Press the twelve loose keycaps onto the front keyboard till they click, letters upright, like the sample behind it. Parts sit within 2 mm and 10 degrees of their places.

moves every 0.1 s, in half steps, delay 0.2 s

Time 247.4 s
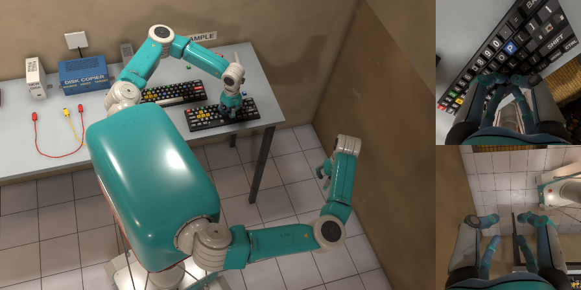C556 R606815425500600500415500552044t500471623i529500624m500529623r471500623e581769358 L522833513500600500596500527014t500514623i515500623m500486623r485500623e455765537

Lt500496500i496500500m500505500r505500500
L499500498t500496500i495500500m500505500r505500500
L499502498t500496500i495500500m500505500r505500500
L497508499t500496500i495500500m500506500r506500500
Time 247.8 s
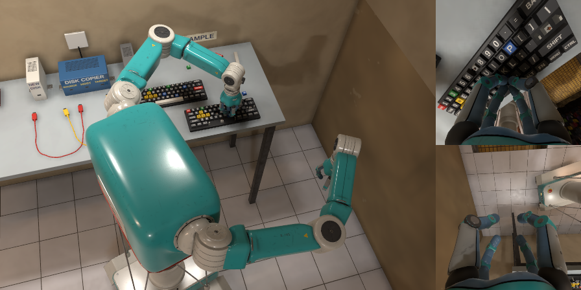C556 R606815425500600500415500552044t500471623i529500624m500529623r471500623e581769358 L522832513500600500596500527005t500509623i510500623m500491623r491500623e456765537

L497514499t500495500i494500499m500505499
L497520499t500495497i492500496m500508496r509500495
L500524500t500491495i486500492m500514492r515500492
L500528500t500483489i475500483m500526483r526500482
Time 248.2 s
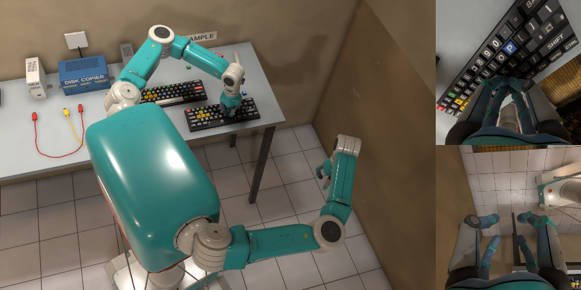C556 R606814425500600500415500552044t500471623i529500624m500529623r471500623e581769358 L522833513501600500596499527001t500507624i508500625m500493625r492500625e456765537

L498528501t500476483i466500472m500533473r535500471
hold
hold
hold
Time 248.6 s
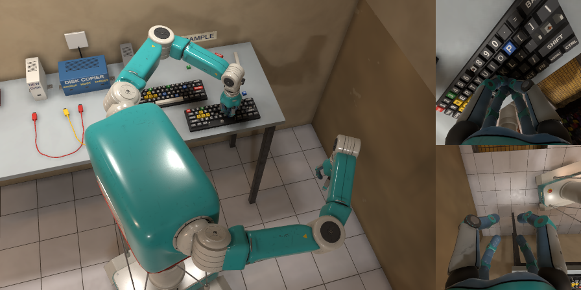C556 R606814425500600500415500552044t500471623i529500624m500529623r471500623e581769358 L522833513501600500596499527000t500505623i508500624m500496623r493500625e456765537

L496514500t500482486i470500476m500527478r531500475
L496498501499502503500t500498495i488500490m500508492r512500490
L492484507501506502500t500517500i512500498m500484500r488500498
L485472518500512500500t500523501i521500500m500475501r479500499
